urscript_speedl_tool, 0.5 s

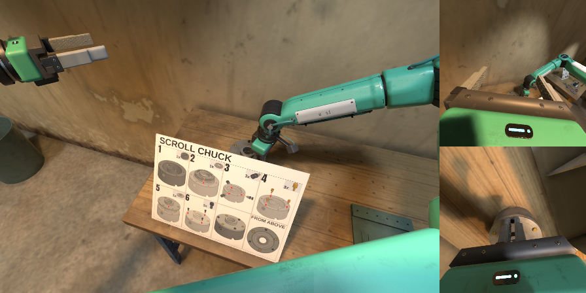R 150 603 447, -1 100 0, -61 -1 -79, 9. L -247 179 405, 80 7 60, 60 -14 -79, 110. Base. Camera 687, 0 76 64, 100 0 0

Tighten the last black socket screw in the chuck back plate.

speedl(in_tool([0.001, 0.000, -0.001, 0.01, 0.01, 1.98]), a=5) # right
rq_move(255) # right
speedl(in_tool([0.000, 0.000, 0.001, 0.00, 0.00, 0.00]), a=5) # left
rq_move(0) # left
set_base([0.000, 0.000, 0.000])
